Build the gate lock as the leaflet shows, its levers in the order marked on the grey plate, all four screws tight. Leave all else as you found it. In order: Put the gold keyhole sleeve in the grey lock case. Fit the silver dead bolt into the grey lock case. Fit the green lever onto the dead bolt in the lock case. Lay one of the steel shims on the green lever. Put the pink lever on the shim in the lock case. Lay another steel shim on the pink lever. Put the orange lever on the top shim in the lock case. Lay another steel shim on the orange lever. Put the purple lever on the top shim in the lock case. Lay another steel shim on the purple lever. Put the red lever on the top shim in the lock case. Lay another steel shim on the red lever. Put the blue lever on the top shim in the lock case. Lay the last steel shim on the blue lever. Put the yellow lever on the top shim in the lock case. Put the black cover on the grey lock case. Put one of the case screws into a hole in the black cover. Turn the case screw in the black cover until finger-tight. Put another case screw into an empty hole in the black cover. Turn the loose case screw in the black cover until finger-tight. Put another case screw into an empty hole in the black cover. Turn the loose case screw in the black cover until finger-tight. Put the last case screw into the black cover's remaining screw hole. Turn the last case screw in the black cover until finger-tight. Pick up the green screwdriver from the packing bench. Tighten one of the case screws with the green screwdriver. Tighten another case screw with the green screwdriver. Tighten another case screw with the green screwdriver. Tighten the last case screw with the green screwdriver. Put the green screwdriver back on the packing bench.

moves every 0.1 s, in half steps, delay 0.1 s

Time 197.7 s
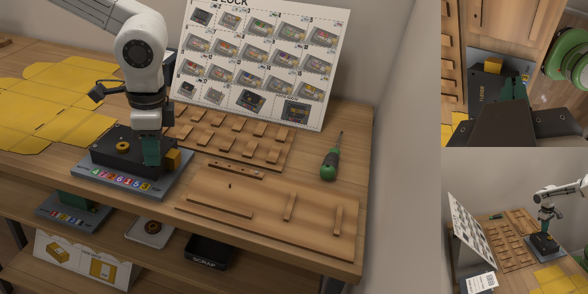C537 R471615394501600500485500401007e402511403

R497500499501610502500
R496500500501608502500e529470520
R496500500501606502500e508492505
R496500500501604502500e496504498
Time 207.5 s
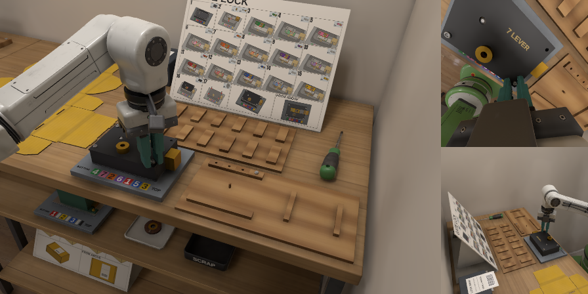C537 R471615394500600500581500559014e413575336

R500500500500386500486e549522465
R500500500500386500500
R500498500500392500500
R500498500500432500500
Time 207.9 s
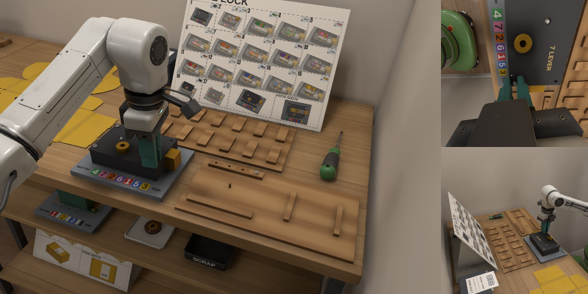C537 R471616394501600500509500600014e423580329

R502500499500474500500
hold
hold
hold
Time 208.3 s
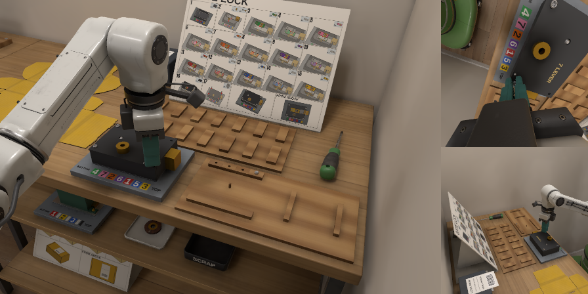C537 R471615394500600501478500598007e425581327

hold
R500500500500548500500e491496505
R500500500500594500500
R499500498501614502500e465488524
R499500498501616502500
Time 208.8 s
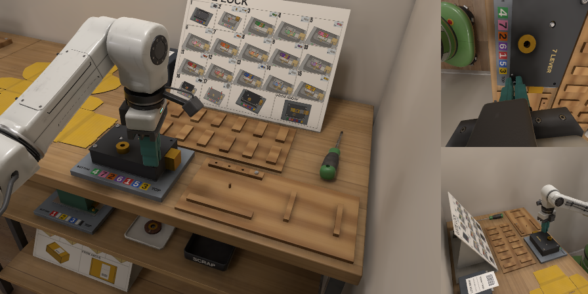C537 R471615394500600501532499595007e421579330

R499500498498616501500
R499500498498616501500e447474544
R499500498498616501500
R499500498499616503500
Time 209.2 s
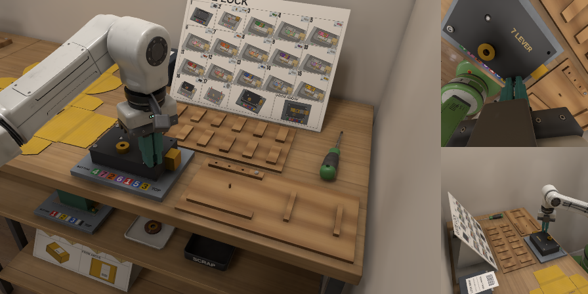C537 R471615394500600501592499539007e410574339

R499500498501616502500
R499500498500616500500e447450563
R499500498498616501500
R499500498499616503500
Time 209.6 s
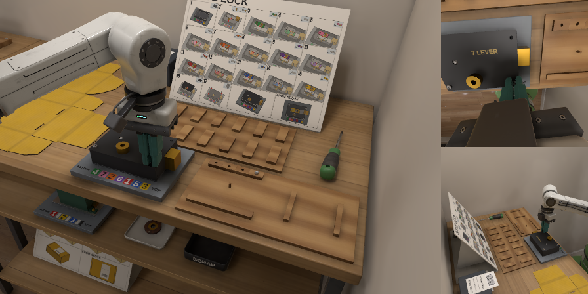C537 R471615394501600500590500456007e398563353

R499500498501614502500
R497500499501614502500
R497500499499616503500
R497500499499616503500e486434569
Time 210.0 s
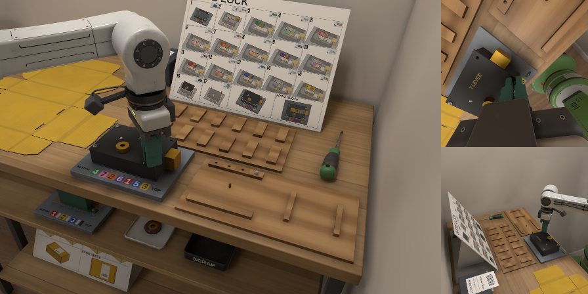C537 R471615394500600500527500404007e392549369

R497500499500616500500
R497500499500616500500
R497500499501616502500
R497500499501614502500
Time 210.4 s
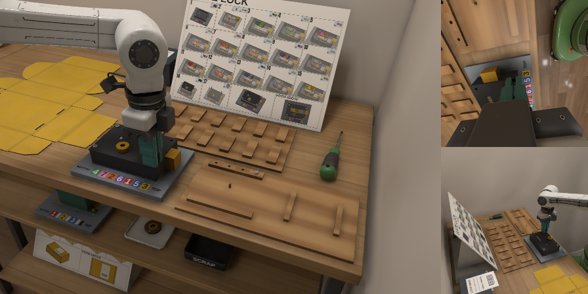C537 R471615394501600500455500411007e391539379

R497500499501614502500
R497500499501616502500
R497500499501616502500
R497500499500616500500e529440548
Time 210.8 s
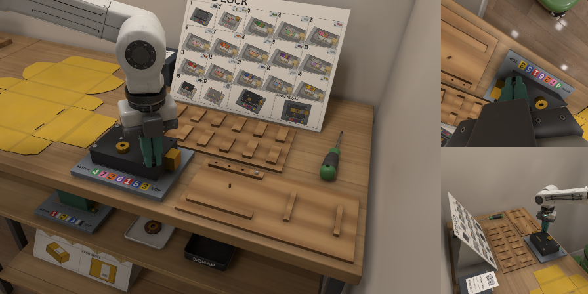C537 R471615394500600500401500485007e396521395

R498500501500616500500
R498500501501616502510
R498500501501614502506
R498498501501600502500
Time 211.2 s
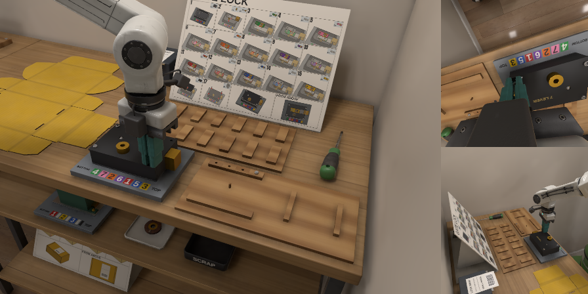C537 R471616394500600500423500564007e405508405

R498498501500522500500
R499500498500436500500
R499500498500392500500
R501500497500384500500e454566453
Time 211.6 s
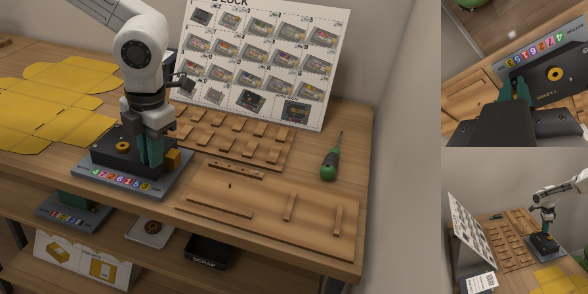C537 R471615394500600500411500545013e402511403

R500500500500384500500
R500500500500384500500
R500500500500384500500
R499500498500384500500
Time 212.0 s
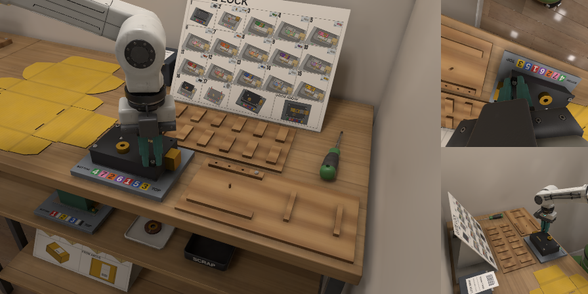C537 R471615394500600500407500462013e394525392

R500500500503386501500
R500500500501386502500e487570437
R500500500500384500500
R500500500500384500500
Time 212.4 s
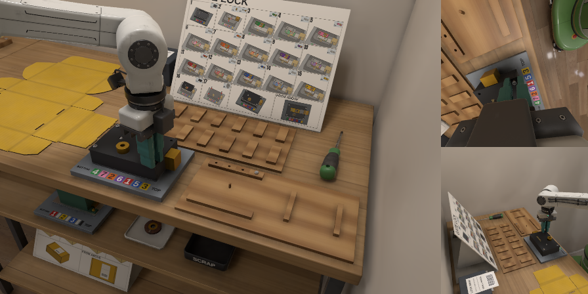C537 R470615394500600500467500406013e391539379

R502500499500384500500
R500500500500384500500
R500500500500386500500
R500500500501386502500e526568428
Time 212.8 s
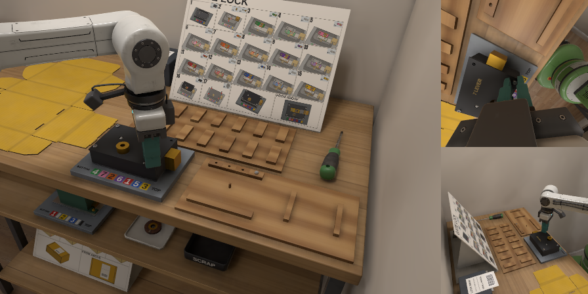C537 R470615394500600500539500408013e392550368

R502500499501384502500
R502500499500384500500
R500498500500386500500
R500498500500386500500
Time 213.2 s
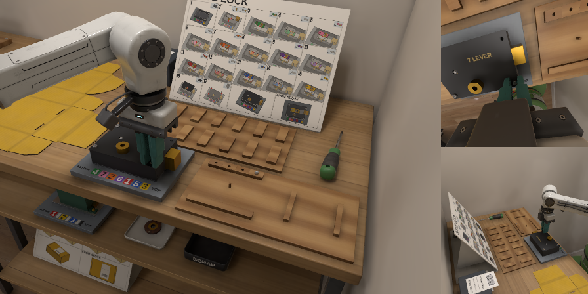C537 R471615394500600500598500479013e401566349

R500500500500384500500e557550432
R499500498500384500500
R499500498501386502500
R500500500501386502500
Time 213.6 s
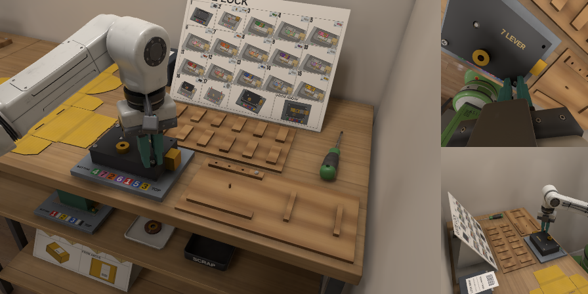C537 R470615394500600500581500559013e412575336

R502500499500386500500e556526458
R500500500500384500487
R500498500500384500500
R500498500500392500500
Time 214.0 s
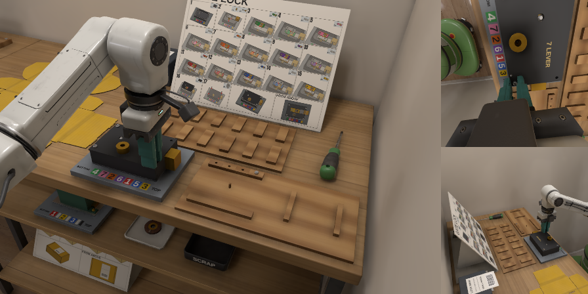C537 R470616394500600500519500598013e421579330

R500500500500432500500
hold
R500500500500496500500
hold
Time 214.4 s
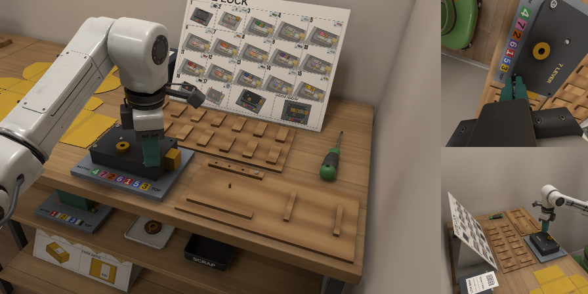C537 R471615394500600500479500598007e425581327

hold
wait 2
R500500500500548500500e493498504
R500500500500594500500
R500500500500614500500
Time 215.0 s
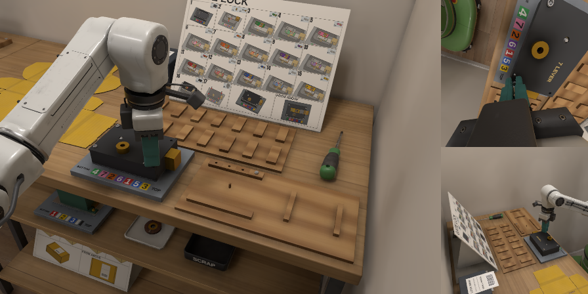C537 R471615394500600500501500600007e423580329

R502500499500616500500e457484529
R501500497500616500500
R501500497500616500500
R499500498498616501500e446470550
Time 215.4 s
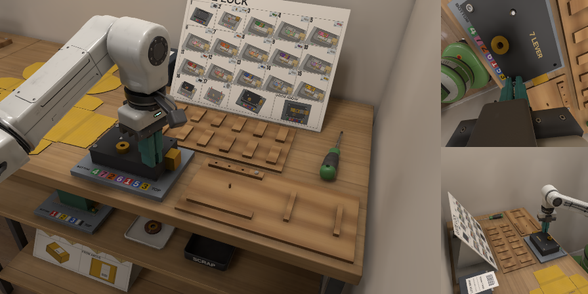C537 R471615394500600501575499566007e412575336

R499500498499616503500
R499500498499616503500
R498500497498616501500
R498500497498616501500e452446567
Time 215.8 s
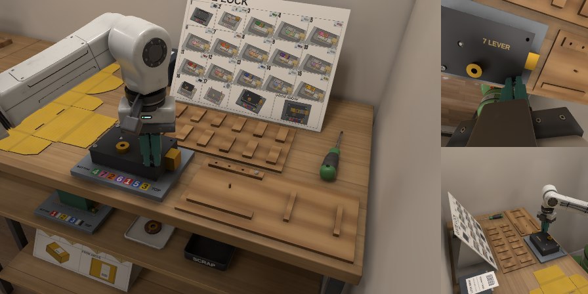C537 R471615394500600501600500497007e404569346

R498500497499616503500
R498500497501614502500
R498500497499614503500
R496500498499616503500
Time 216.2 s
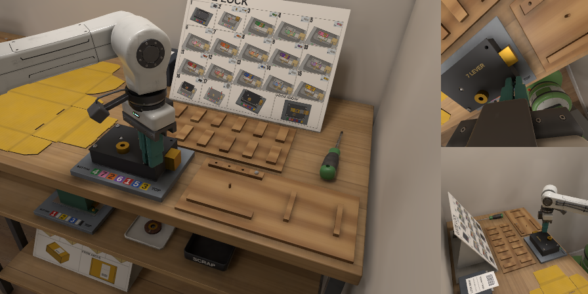C537 R471615394501600501556500417007e393554364

R496500498499616503500
R496500498498616501500e492434566
R497500499501616502500
R497500499501616502500
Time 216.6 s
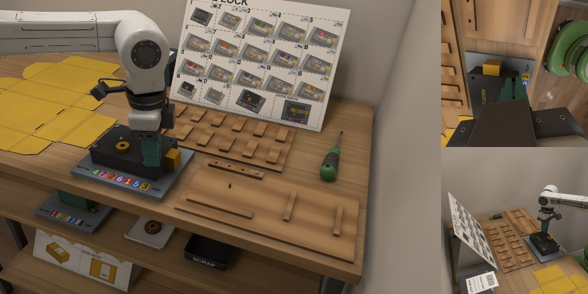C537 R471615394500600500474500403007e391539379

R497500499501616502500
R497500499501614502500
R497500499501614502500
R497500499500616500500
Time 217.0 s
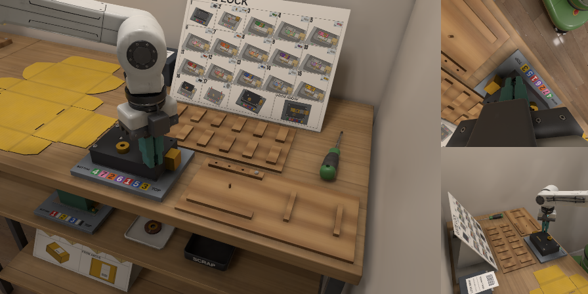C537 R471615394500600501416500446007e393528389

R498500501498616501500e530438549
R498498501501616502500
R498498501501616502510
R498498501500616500506
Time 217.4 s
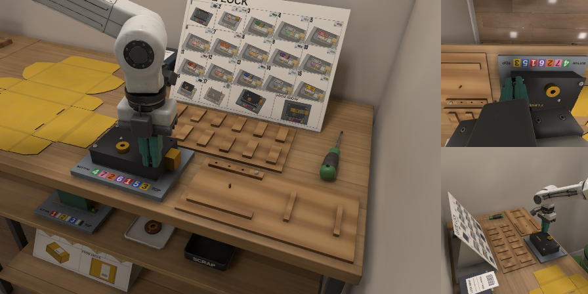C537 R471616393500600500407500537007e402512402

R498498501500608500500
R498498501500568500500
hold
R499500498501504502500
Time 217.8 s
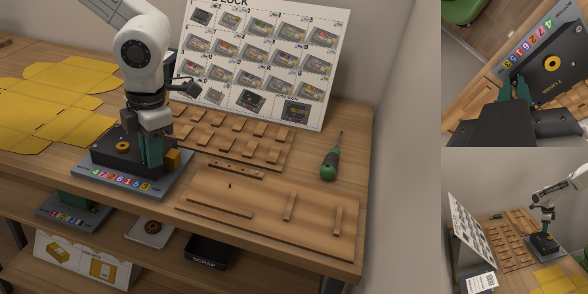C537 R471615394500600500445500583013e408504408

hold
hold
hold
hold
R504480500500494500506e479506489
